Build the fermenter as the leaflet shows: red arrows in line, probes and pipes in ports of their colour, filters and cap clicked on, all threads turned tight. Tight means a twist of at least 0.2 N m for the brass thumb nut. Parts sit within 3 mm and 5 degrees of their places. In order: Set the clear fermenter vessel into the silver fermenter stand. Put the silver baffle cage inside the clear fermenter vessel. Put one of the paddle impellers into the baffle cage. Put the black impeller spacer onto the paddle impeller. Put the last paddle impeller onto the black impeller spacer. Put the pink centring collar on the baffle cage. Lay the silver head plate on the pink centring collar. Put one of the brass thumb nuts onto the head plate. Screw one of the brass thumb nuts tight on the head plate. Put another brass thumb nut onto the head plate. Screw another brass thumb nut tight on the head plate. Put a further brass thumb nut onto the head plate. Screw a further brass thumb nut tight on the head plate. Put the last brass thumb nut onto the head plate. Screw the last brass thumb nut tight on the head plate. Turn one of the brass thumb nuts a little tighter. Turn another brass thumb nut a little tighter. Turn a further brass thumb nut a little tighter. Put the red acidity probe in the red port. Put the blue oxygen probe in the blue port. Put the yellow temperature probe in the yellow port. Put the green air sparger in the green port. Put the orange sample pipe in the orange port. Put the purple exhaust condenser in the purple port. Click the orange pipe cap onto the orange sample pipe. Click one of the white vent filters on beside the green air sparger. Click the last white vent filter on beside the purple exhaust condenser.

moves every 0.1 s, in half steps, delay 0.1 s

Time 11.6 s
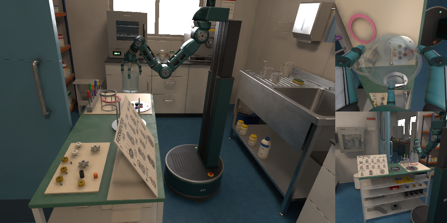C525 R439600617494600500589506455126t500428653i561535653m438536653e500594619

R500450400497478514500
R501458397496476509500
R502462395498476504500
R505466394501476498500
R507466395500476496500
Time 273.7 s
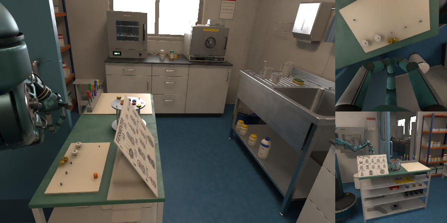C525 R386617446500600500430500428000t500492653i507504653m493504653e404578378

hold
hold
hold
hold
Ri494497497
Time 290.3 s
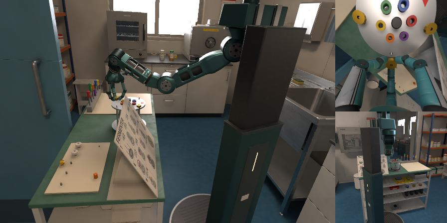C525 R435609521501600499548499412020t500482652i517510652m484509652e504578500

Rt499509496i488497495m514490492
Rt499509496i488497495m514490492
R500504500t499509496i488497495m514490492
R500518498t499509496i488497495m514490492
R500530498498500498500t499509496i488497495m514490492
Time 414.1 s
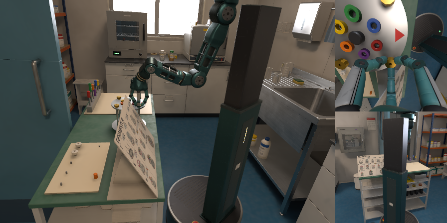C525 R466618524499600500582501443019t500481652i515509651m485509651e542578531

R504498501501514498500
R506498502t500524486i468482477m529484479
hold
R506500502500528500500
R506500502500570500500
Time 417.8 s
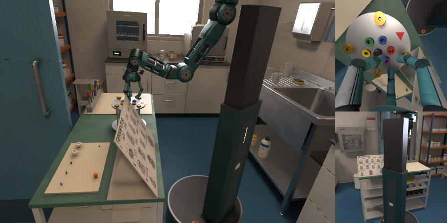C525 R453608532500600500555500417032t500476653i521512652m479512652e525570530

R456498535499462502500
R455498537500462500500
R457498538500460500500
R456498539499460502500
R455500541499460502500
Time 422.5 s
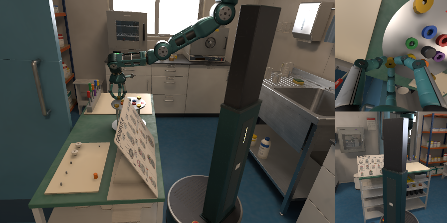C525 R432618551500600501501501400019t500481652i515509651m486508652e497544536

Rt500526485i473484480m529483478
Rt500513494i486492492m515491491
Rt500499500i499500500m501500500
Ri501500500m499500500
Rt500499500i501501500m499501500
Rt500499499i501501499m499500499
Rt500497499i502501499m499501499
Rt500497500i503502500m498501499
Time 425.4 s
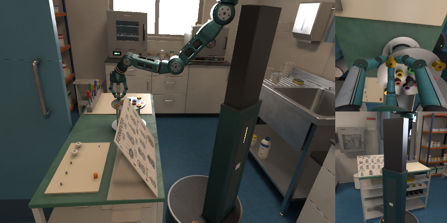C525 R433618551500600500594500467023t500479653i516509653m483510653e515564542

Rt500522489i477487484m526485483
Ri478487485
R502498501500520500500t500519490m524486484
R502498501500548500500
R502500501500568500500t500521488i475486483m526485482
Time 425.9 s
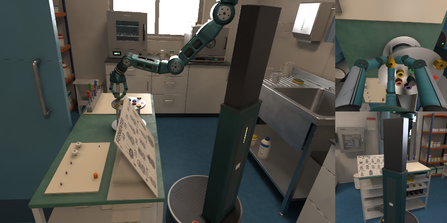C525 R433618551500600500591500459020t500481652i516509652m485509652e515564542

R502498501503574499500t500522488i474485482m527484481
R502498501503554499500t500520490i477486485m524486484
Rt500521489i475486483m526485482
R504498501500506500500t500523487i472484480m529483479
Rt500526485i469482477m532482476
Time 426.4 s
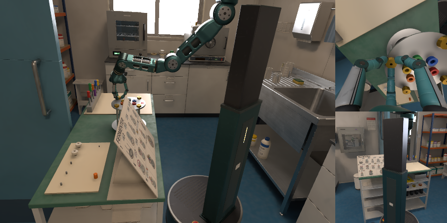C525 R432618551500600500566500425019t500481652i516509652m485509652e511560539

R504498501500502500500i469482476m532481475
R504498499500530500500
R504498499500570500500
R502498501501570498500
R503498499501538498500
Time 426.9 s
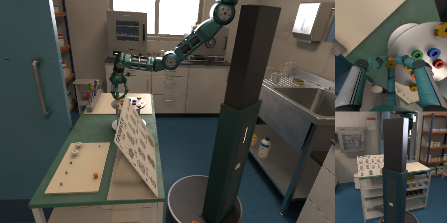C525 R432618551500600500537500407019t500482652i515509651m485509652e505555537

hold
R504498499500502500500
hold
hold
R503498499500534500500
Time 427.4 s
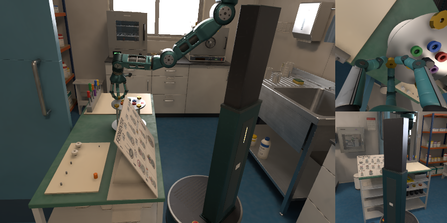C525 R432618551500600500533500406019t500482652i515509651m485509652e505554537

R503498499500564500500
R503498499500556500500
hold
Ri471483478
hold
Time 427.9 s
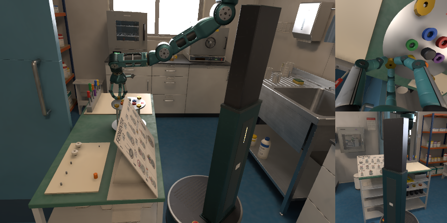C525 R433618551499600500502500400019t500482652i514508651m484509652e498546536

Rt500521489i476486484m528484482
Rt500508497i490494495m512493495
Rt500499500i501500500m500500501
Rt500499500m499500500
Rt500499499i501501499m499501499
Rt500499499i501501499m499501499
Rt500496499i503502499m496502499
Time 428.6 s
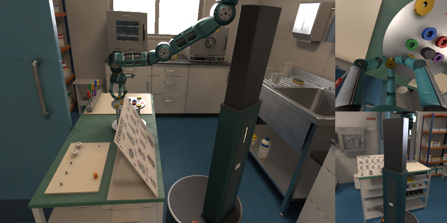C525 R433618551499600500502500400024t500479652i516509652m482510653e498546536

Rt500495500i505503501
hold
Rt500499501
R500500500501496498500
R499500502500468500500
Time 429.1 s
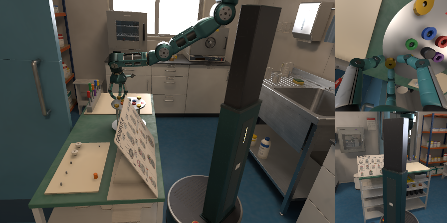C525 R433618551499600500502500400034t500474652i521512652m478512652e498546536

R500500500500434500500
R504502501500408500500
R502500501500398500500
R503500503500394500500
R502500501500394500500
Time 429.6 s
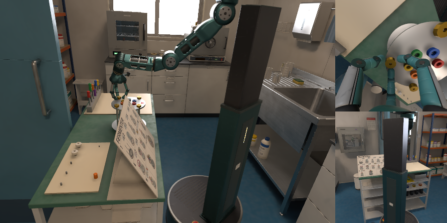C525 R433618551500600500556500417034t500475653i522512652m478513652e508558538

R499500502499418502500
R497500501499458502500
R499500502
hold
hold
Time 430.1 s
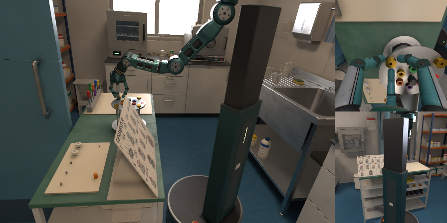C525 R433618551500600500591500459034t500475653i522512652m478513652e515564541

hold
Rt500503500i498499500m502499500
Rt500505500i496498500m504498500
Rt500505500
Rt500505500i496498500m504498500
Rt500500499i496498500m504498500
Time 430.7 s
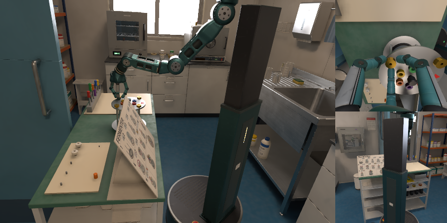C525 R433618551500600500591500459027t500479653i519511652m481511652e515564541

Rt500500499i496498500m504498500
Ri499499500m499500500
Rt500513495i488493493m513492493
Rt500523489i476486484m525485483
hold
R502498501500510500500t500519491i478487486m523487486
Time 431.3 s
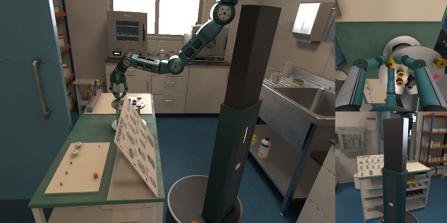C525 R433618551500600500591500459020t500481652i515509652m484509652e515564541

R502498501500548500500m522487486
R502498501500576500500
R502498501500560500500t500522488i475485482m525485483
Rt500524487i472483479m528484480
Rt500525485i470482477m532481476
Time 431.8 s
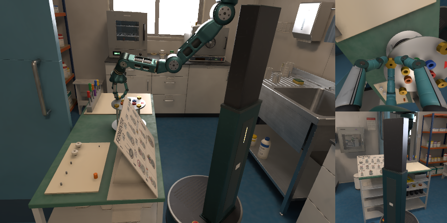C525 R433618552500600500570500429019t500483652i514508651m483510652e512561539

Ri471483478
Rt500518491i479487486m524486485
Rt500505498i493496497m508495497
Rt500499500i501500500m499500500
Rt500499500i501501500
Rt500499499i501501499m499501499
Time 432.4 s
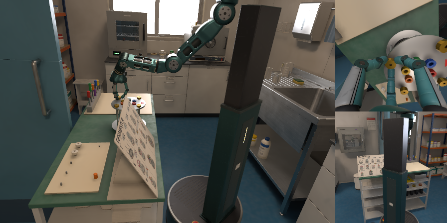C525 R433618552500600500570500428022t500480652i516509652m482510652e512561539

Rt500499499i501501499m498501499
Rt500499499m498501500
hold
hold
hold
R500480500t500499500i501501500
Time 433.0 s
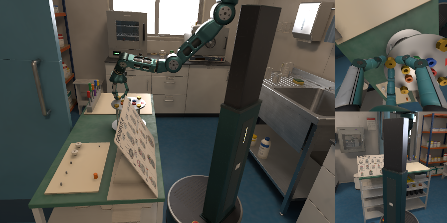C525 R433618551500600500569500428027t500478651i518510651m480512652e511561539

R501462496500498500500
R501456479500488500500
R503466463501476498500t500499501i502501501m499501500
R503478450500468500500t500499501i502501501
R505490444500464500500t500498501i502501501
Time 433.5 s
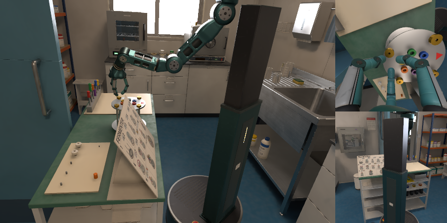C525 R433610545500600500579500438030t500477652i520511652m479512652e512562537

R506496443500462500500
R504496442500462500500
R503494444500462500500i501501500
R505494444498462499500
R507498445498462499500
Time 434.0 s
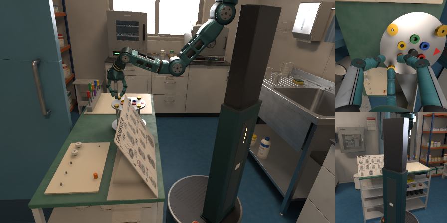C525 R434609532500600501594501465032t500475652i521512652m479512652e515564533

R508502448500466500500
R506512460500472500500
R505518470498480499500
R503516486498490499500
hold
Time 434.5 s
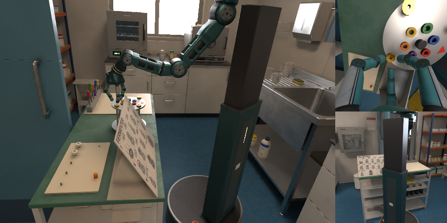C525 R436611521500600500599500489032t500475652i521512652m479512652e517565530

hold
hold
R502514501
R502528501
R502536501
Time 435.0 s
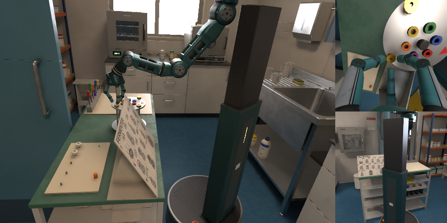C525 R436614521500600500599500489032t500475652i521512652m479512652e518566530

R500532500
R500520500
hold
hold
hold
Rt500505500i497498500m503498500
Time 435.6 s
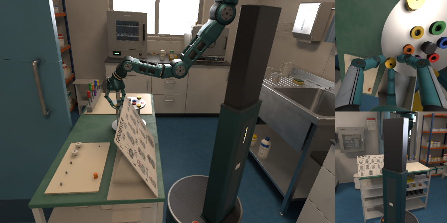C525 R436618521500600500599500489032t500475652i521512652m479512652e518566530

R500500500
Rt500505500i497498500m503498500
Rt500500499i496498501m504498501
Rt500499499
Rt500499500i496498500m504498500
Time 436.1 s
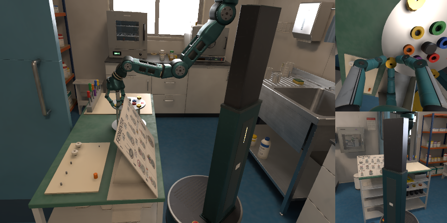C525 R436618521500600500599500489024t500478652i517510653m483510653e518566530

Rt500505499i494496497m506496497
Rt500516493i481489488m519489488
Rt500525487i471483478m530483478
Rt500526485i468482475m532481475
R502498501500522500500
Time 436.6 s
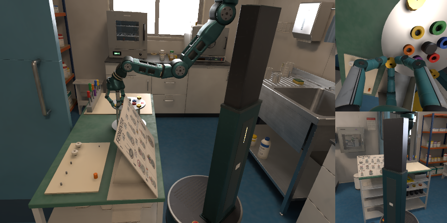C525 R436618521500600500599500489019t500481651i515509652m485509652e518566530

R502498501500564500500
R500498500500574500500
R501496498502546501500i470483477
R499496497
hold
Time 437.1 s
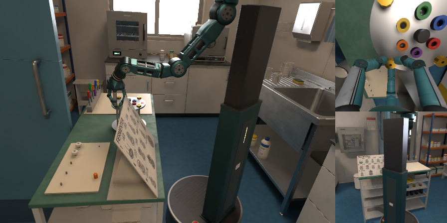C525 R436619521500600500588500453019t500482651i514508651m484509652e516564527

hold
R499498497499544502500
R499498497499580502500
R499496497500566500500i470484478m533482476
R498496499502530501500i470484478m532482476
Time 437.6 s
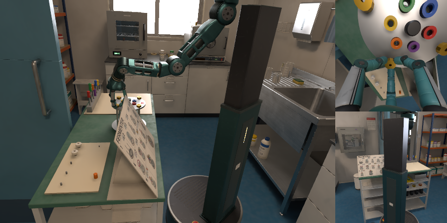C525 R436618521500600500569500428019t500481651i514508651m485509652e513561525

Ri471485478m531483476
Rt500526485i471485478
Rt500520490i477488485m524487484
Rt500507497i492496496m509495496
R497498503t500499500i501500500m499500500
Rt500499500
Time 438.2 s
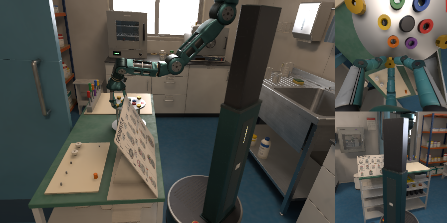C525 R436618521500600500565501424020t500479652i514508651m485509652e512560524

Rt500499500i501501500m499501500
Rt500498499m499501499
Rt500498500i500500499
Rt500499500
Rt500502500
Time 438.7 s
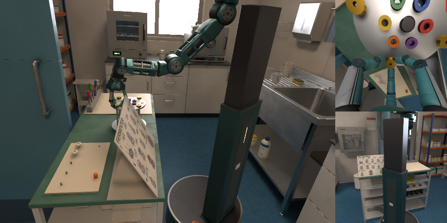C525 R436618521499600500564501423026t500476651i517510652m482510652e511559524

hold
Rm501499499
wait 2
R500482500m502499499
R499462502m502499500
R495440509498500499500
R488434521t500499501i502501501m498501501
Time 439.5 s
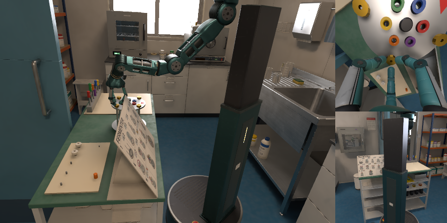C525 R435612522499600500564501423023t500479651i517510651m483510651e511559524

R472440543i503502501m497502501
R458454564501502498500t500498501m496502501
R455462573i502501501
R458468570500502500500
R469482557i501501500
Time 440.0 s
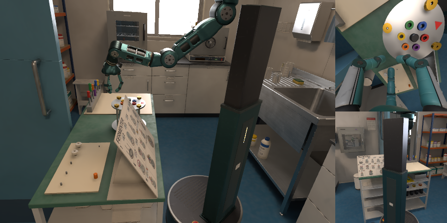C525 R426600536501600500563499423030t500477652i520511652m480512652e502551531

R477496541
R491502520
hold
hold
hold
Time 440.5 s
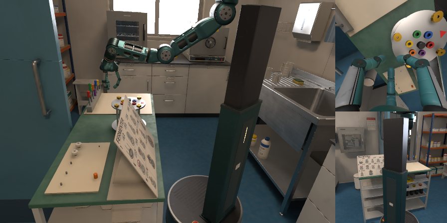C525 R423599542500600500563500422030t500476652i520512652m480512652e500548533

B501500498
B505500491
B510500480
R499502504 B515500468
R497502508 B520499457
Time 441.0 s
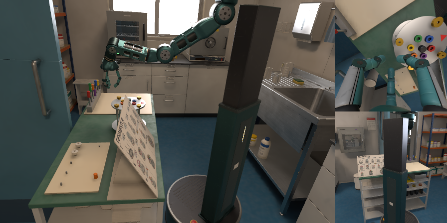C525 R423599548500600500560500420030t500476652i520512652m480512652e499549537

R498502508 B525499447
R498500506500502500500 B529498439
B532498433
R502500502 B535498427
R502500502 B537497422
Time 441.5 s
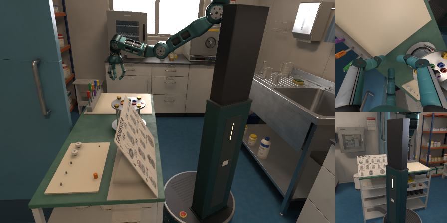C525 R423599598500600500540500408030t500476652i520512652m480512652e494548570

B539497417
R502500504 B540497415
B541497417
B540497416
B538497419
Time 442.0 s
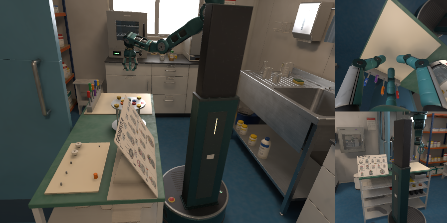C525 R440599659500600500511500401030t500476652i520512652m480512652e500548610

B536497423
B535497427
B532498434
B527499445
R499500498 B522499455
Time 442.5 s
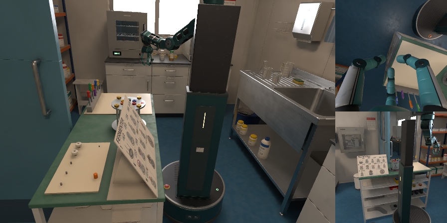C525 R465599700500600500488500401030t500476652i520512652m480512652e511548637

B517499463
R498496492 B511499474
B506500486
R497498495
hold
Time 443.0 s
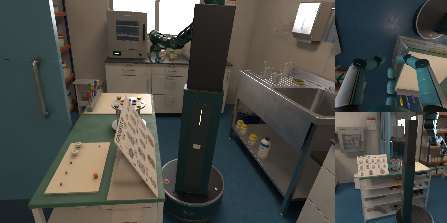C525 R479599716500600500478500402030t500476652i520512652m480512652e520548650

hold
hold
hold
B500500501
B505500506
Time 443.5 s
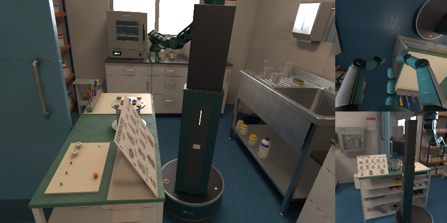C525 R478599715500600500478500402030t500476652i520512652m480512652e520548650

B516500517
B529501532
R499504505 B541502547
B550503558
R496506506 B559504566
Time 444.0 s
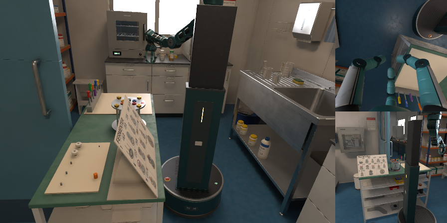C525 R464599719500600500490500400030t500476652i520512652m480512652e513548659

B565504572
B568505576
B569505577
R498500499 B567505576
B564504569
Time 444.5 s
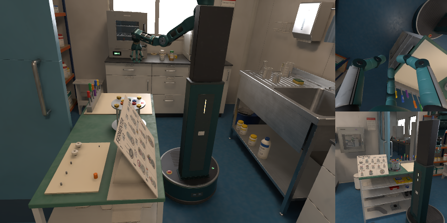C525 R434599721500600500514500401030t500476652i520512652m480512652e498548674

B557504563
B548503553
R502498496 B537502542
R504496496 B526501527
B514501514
